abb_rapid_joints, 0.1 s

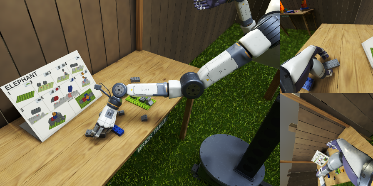R joints 33 33 -10 133 -120 66 -62, 498 -83 482, 16 98 7, 90 -12 -41, 96, tips 15 -12 123, 21 106 124, 4 106 125, -13 107 122, -28 104 102. L joints 33 31 25 42 -35 -62 113, 512 760 40, 40 33 -85, 62 -78 -1, 46, tips 15 -16 124, 24 -78 125, 7 -78 125, -10 -40 66, -21 -39 60. Torso joints 753. Base. Camera -49 1059 735, 53 -58 -62, -73 -68 0
T_ROB_R: MoveAbsJ [32.6,32.9,-9.9,133.3,-120.2,66.0,-62.4], vmax, fine, tool0;
T_ROB_R: g_MoveTo 96.0;
T_ROB_R: Set_thumb [14.9,-12.0,123.1];
T_ROB_R: Set_index [21.1,105.6,124.2];
T_ROB_R: Set_middle [3.9,106.3,125.3];
T_ROB_R: Set_ring [-12.5,106.7,121.6];
T_ROB_R: Set_little [-28.1,104.4,102.2];
T_ROB_L: MoveAbsJ [33.4,30.5,25.5,42.0,-34.7,-62.1,113.3], vmax, fine, tool0;
T_ROB_L: g_MoveTo 46.4;
T_ROB_L: Set_thumb [14.9,-16.2,124.5];
T_ROB_L: Set_index [23.8,-77.7,125.4];
T_ROB_L: Set_middle [6.5,-77.6,125.4];
T_ROB_L: Set_ring [-9.8,-40.4,66.2];
T_ROB_L: Set_little [-21.0,-38.6,59.8];
Set_torso [753.3];
Set_base [0.0,0.0,0.0];

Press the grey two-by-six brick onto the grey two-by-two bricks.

T_ROB_L: MoveAbsJ [34.4,30.7,24.8,37.8,-35.9,-59.5,115.8], vmax, fine, tool0;
T_ROB_L: g_MoveTo 36.6;
T_ROB_L: Set_thumb [14.9,-21.2,124.5];
T_ROB_L: Set_index [23.8,-72.7,125.4];
T_ROB_L: Set_middle [6.5,-72.6,125.4];
T_ROB_L: Set_ring [-9.9,-40.5,66.3];
T_ROB_L: Set_little [-20.8,-38.6,59.8];
